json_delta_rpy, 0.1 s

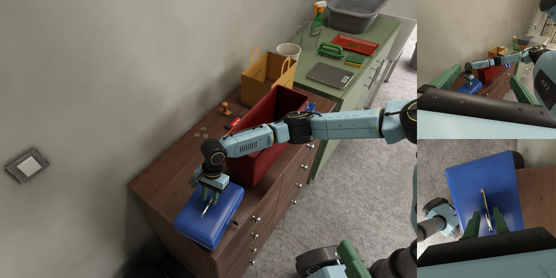R 594 -279 112, 17 26 -95, 82 -57 -1, 30. L 352 97 593, 4 -97 -24, -95 4 -30, 110. Camera 560 197 971, 1 -66 -75, -99 8 -9

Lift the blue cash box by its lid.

{"right": {"position": {"x": -0.5, "y": -0.1, "z": -2.3}}}
